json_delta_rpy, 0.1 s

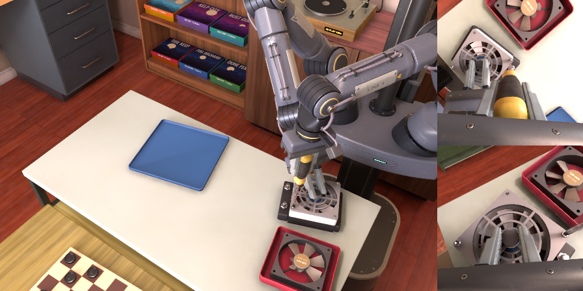R 439 -58 83, 32 56 -77, 87 -49 0, 24. L 508 -97 224, 0 0 -100, 76 -65 0, 31. Base. Camera 1164 60 963, -60 -36 -72, -51 86 0

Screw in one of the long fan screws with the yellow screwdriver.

{"right": {"grip": 0.09}, "left": {"position": {"x": 0.2, "y": 0.4, "z": 0.0}, "rotation": {"roll": -0.1, "pitch": 0.1, "yaw": -11.6}, "grip": 0.15}}
